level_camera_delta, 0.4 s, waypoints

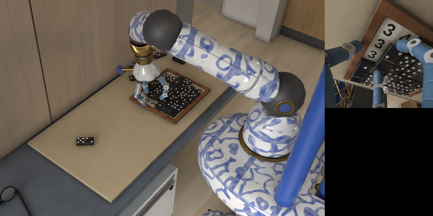R 6 955 1094, 16 99 -6, 61 -5 79, 60, tips 0 -37 146, 34 19 147, -33 18 146. Base. Camera 995, 3 68 74, 100 -5 0

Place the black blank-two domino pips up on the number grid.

R500501500500500500504t500493500i499503499m499504500
